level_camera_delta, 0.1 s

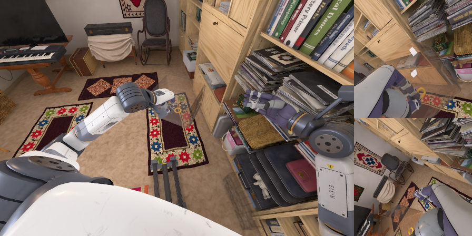R 241 296 335, -88 9 47, 47 31 83, 96, tips 15 -12 123, 21 106 124, 4 106 125, -13 107 122, -28 104 102. L -30 421 401, 16 97 19, -60 25 -76, 0, tips 15 -38 124, 20 -51 126, 6 -49 125, -12 -46 121, -28 -49 109. Head 22 50. Camera 1457, 0 77 64, 100 0 0

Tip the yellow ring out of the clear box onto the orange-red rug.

R438500529500485500500 L432499494501485500500t502469485i500519491m499508496r501503499l500500500
